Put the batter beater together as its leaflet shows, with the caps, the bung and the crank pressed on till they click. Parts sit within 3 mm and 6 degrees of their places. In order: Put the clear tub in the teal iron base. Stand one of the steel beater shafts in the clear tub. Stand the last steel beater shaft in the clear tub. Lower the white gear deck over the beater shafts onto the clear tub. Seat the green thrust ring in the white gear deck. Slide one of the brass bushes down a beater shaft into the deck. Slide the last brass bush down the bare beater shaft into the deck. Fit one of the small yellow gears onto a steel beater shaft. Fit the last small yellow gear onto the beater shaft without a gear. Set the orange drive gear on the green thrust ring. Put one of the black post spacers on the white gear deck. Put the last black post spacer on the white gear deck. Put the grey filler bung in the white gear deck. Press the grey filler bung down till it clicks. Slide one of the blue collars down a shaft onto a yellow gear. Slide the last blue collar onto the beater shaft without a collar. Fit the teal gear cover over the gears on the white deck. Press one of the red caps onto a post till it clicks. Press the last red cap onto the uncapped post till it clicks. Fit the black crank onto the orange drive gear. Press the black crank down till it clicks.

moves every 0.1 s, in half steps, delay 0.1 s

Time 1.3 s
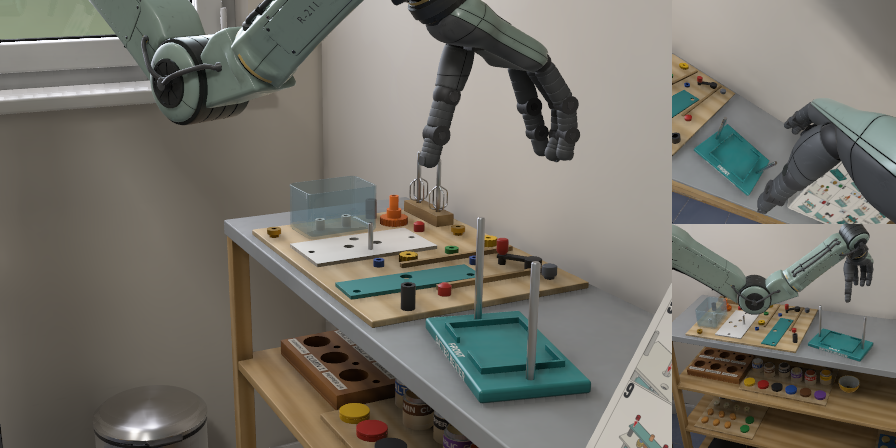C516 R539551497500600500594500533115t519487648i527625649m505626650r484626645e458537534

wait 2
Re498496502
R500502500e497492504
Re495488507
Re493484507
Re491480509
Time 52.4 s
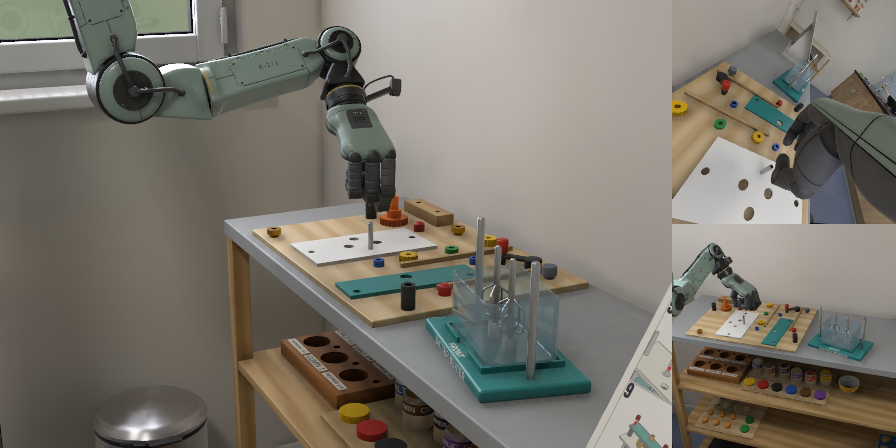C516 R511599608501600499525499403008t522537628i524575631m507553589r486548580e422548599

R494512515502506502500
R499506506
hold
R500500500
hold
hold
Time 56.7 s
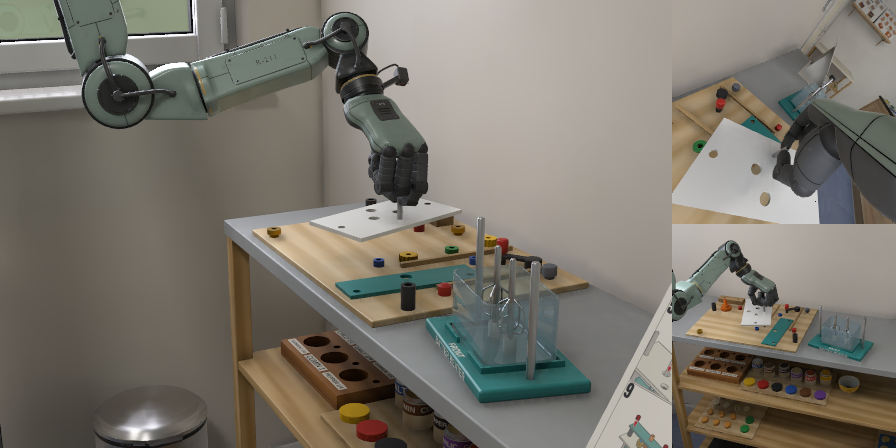C516 R523588583498600500556501417000t523543628i525564630m508554576r486551568e420548592

R540450413498466500500
R542450412498466500500
R544452412498466500500
R541454410498466500500
R541456410498464498500
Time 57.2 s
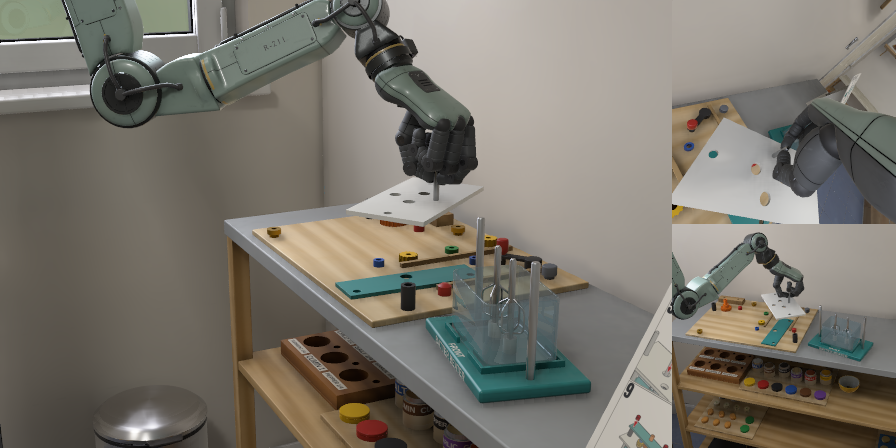C516 R534575558497600498580501440000t523543628i525564630m508554576r486551568e428546585

R541458410500464498500
R541460408500464500500
R543462406498464500500
R545468406498464498500
R543474406498464498500
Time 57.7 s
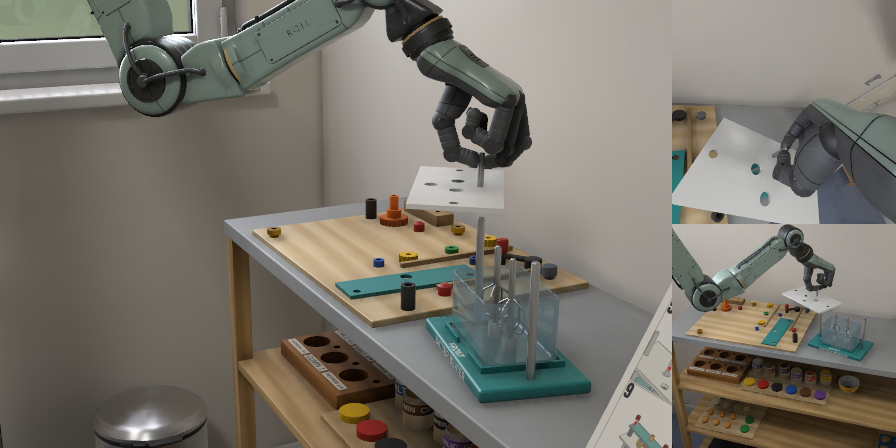C516 R546565533498600497596501471000t523543628i525564630m508554576r486551568e443539571

R539486411498466500500
R536498419500468500500
R529518438500476498500
R519530459498484498500
R508532481498490500500
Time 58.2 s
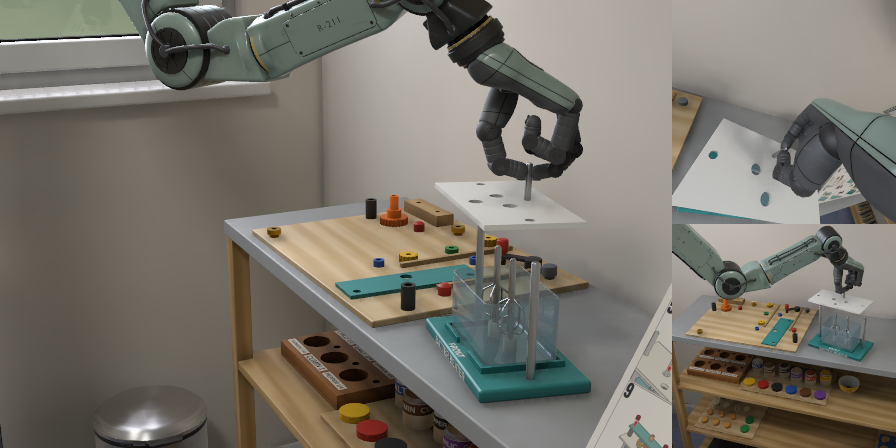C516 R555567513499600495600501497000t523543628i525564630m508554576r486551568e454529556

R503524496
R500514502500500498500
hold
hold
hold
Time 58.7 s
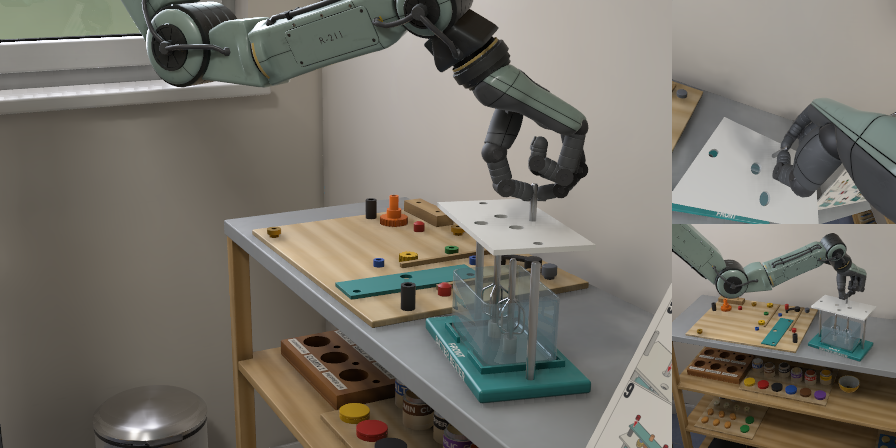C516 R555570512500600495600500498000t523543628i525564630m508554576r486551568e454529555

hold
R500502502t501509496i501493497r500501499
R498506502502500500500
R498508502
R498506500502498500500
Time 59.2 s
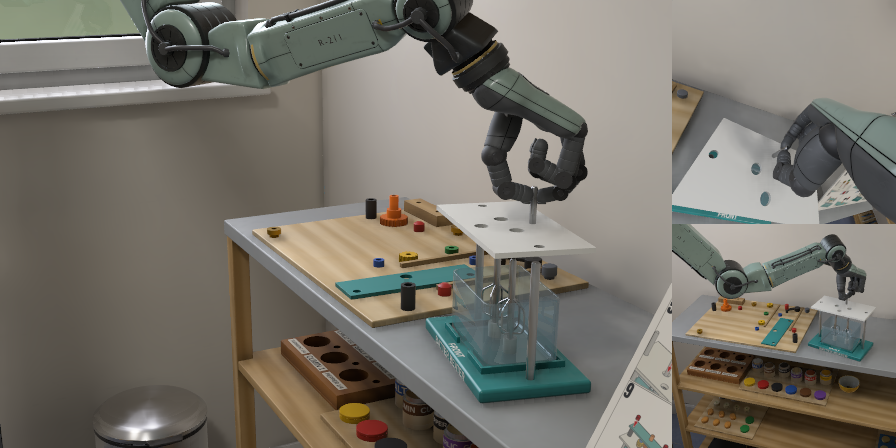C516 R555572512500600496600500498000t522543628i525565631m508554576r486552567e453529556

hold
R500500500
hold
hold
hold
R498500502502502500500
